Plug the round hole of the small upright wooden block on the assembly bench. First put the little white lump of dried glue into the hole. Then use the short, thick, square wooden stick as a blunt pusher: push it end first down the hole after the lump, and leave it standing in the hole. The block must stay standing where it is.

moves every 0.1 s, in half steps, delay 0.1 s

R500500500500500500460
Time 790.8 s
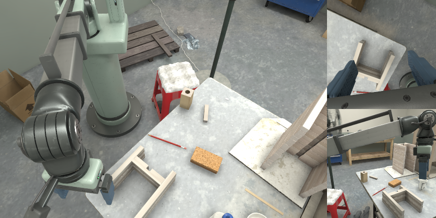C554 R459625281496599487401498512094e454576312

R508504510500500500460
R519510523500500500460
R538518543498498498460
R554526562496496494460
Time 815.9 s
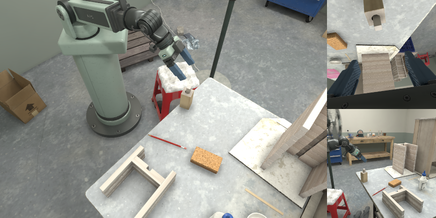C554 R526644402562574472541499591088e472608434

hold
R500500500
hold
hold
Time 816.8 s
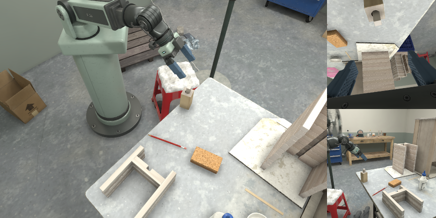C554 R526641402562574473541499591094e472606434

done
